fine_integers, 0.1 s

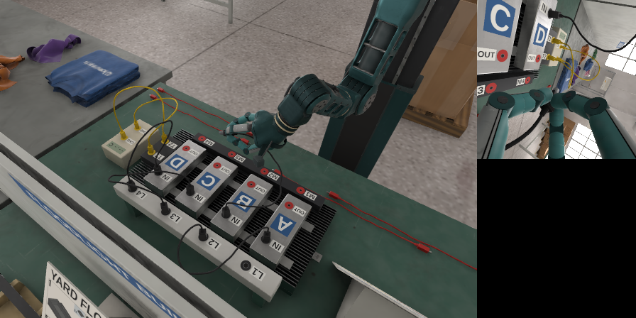R 449 -236 242, 14 -88 -46, -20 -48 86, 4, tips 0 -15 150, 0 0 148, -14 8 151. Base. Camera 911 99 769, -56 -37 -74, -57 82 3
44911,-23612,24232,20508,-1223,2741,438,0,-1455,15031,41,24,14801,-1424,822,15105,0,0,0

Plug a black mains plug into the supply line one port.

50580,-23293,27527,19589,1987,3077,30,0,145,14131,-959,-876,13901,276,-778,13805,0,0,-1
